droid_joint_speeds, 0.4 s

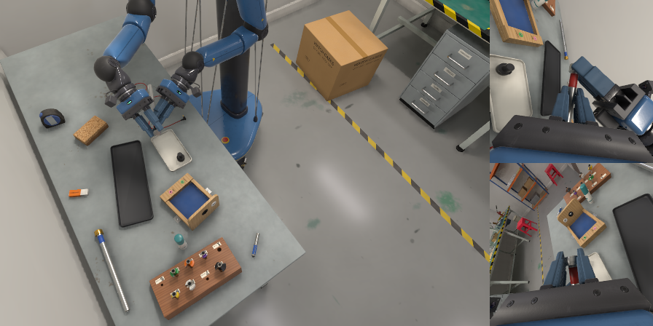R joints -39 37 65 45 -67 158, 515 324 182, -2 83 -56, 83 -30 -47, 24. L joints 4 -26 128 -19 -34 -99, 478 282 168, 91 24 -32, 40 -40 83, 15. Torso joints 685. Base. Camera 705 900 977, -35 -33 -88, -72 69 3

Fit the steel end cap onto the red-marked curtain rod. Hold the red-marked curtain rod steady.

[-0.01, 0.07, -0.10, 0.00, 0.04, -0.02, 1.00, 0.00, 0.00, 0.00, 0.00, 0.00, 0.00, 1.00, 0.000, 0.000, 0.000, 0.000]
